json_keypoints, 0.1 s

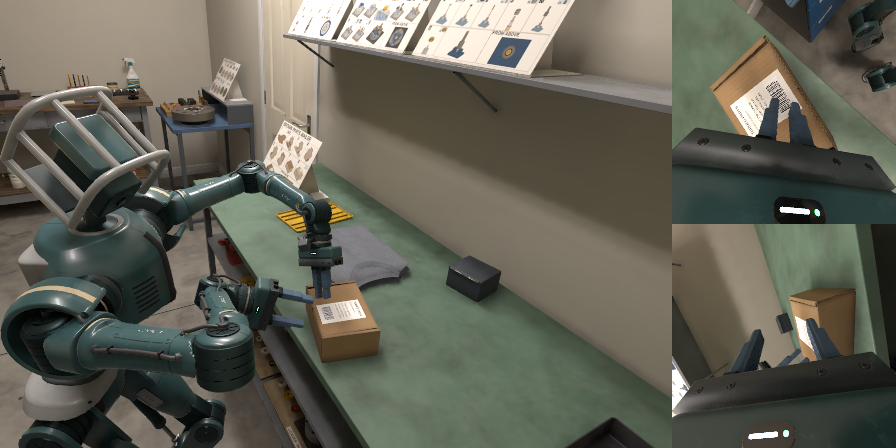R 455 -23 156, 95 11 -31, -31 -3 -95, 60. L 504 92 122, 9 -44 -89, -76 55 -34, 16. Base. Camera 467 -809 781, 6 89 -45, 100 -5 4
{"right": {"points": [341.8, -35.4, 192.8, 467.5, -21.3, 193.9, 443.0, -24.0, 117.9]}, "left": {"points": [493.3, 144.8, 229.7, 490.4, 101.7, 116.3, 517.6, 82.3, 128.6]}, "base": [0.0, 0.0, 0.000]}

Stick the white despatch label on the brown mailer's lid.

{"right": {"points": [341.9, -35.5, 192.7, 467.5, -21.3, 193.7, 443.1, -24.1, 117.7]}, "left": {"points": [478.0, 165.6, 246.1, 461.6, 132.2, 126.6, 515.9, 93.5, 151.1]}, "base": [0.1, 0.0, 0.000]}
